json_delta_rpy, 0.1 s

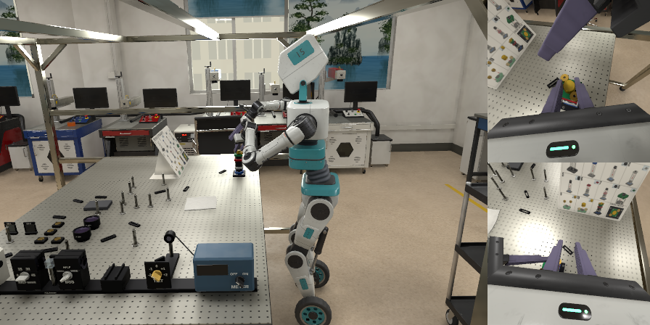R 525 -216 236, 65 16 -74, 24 -97 0, 31. L 472 -183 165, 42 -59 -69, -82 -58 0, 30. Base. Camera -1 1916 741, 20 -94 -29, -98 -20 -2

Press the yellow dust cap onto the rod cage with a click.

{"left": {"position": {"x": 0.0, "y": 0.0, "z": -2.0}, "grip": 0.00}}
